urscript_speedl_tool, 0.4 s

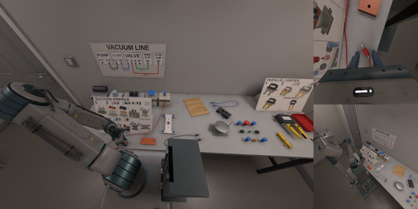R -233 765 306, 23 97 -4, 29 -11 -95, 38. Base. Head -87 48. Camera 788, 0 75 66, 100 0 0

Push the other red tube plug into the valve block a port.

speedl(in_tool([-0.004, -0.002, 0.020, 0.00, 0.00, 0.00]), a=5)
rq_move(168)
set_base([0.000, 0.000, 0.000])
set_head([0.00, 0.00])
